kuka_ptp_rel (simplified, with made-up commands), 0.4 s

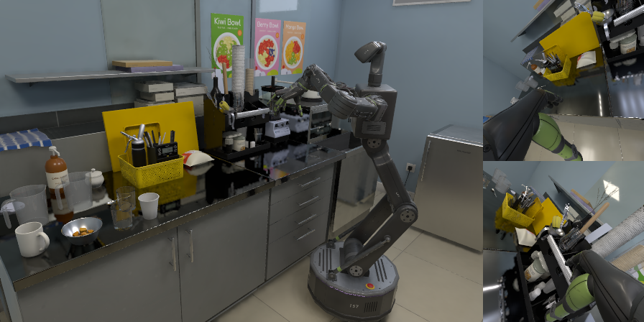R joints 79 72 -69 111 58 -53 32, 566 -321 325, 35 -2 -94, 92 21 34, 66, tips 15 -8 124, 15 102 125, 6 43 74, -10 40 66, -22 39 60. L joints 109 63 -78 126 81 -91 62, 431 225 389, -1 0 -100, -100 0 1, 96, tips 15 12 123, 21 -106 124, 4 -106 125, -13 -107 122, -28 -104 102. Torso joints 478. Base. Camera 289 1820 707, 21 -92 -33, -97 -23 2

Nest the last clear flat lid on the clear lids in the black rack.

R: PTP_REL {A1 -0.32, A2 -2.38, A3 -0.52, A4 -3.57, A5 0.20, A6 0.70, A7 -1.24}
R: GRIP(65.9)
L: PTP_REL {A1 -1.21, A2 -1.43, A3 -1.01, A4 -2.98, A5 -1.22, A6 1.12, A7 -1.45}
SET_base({forward -55.1, left 7.3, turn_left -4.73})
